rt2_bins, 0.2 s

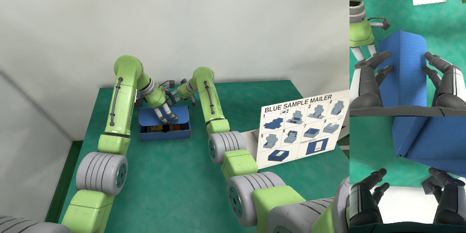R 714 -47 75, 33 42 -85, -55 81 19, 89, tips 19 -53 147, 18 52 146, -18 53 147, -18 -53 147. L 538 -12 190, 1 -50 -87, -100 -3 0, 70, tips 18 43 146, 18 -43 147, -18 -42 146, -18 43 146. Base. Camera 108 -4 722, 60 -3 -80, -5 -100 0

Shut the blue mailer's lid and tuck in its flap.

0 128 128 128 128 128 128 72 128 128 128 128 128 128 128 128 128 128 128 128 128 128 124 127 116 128 113 128 128 128 128 128 128 128 128 128 128 128 128 128 128 128
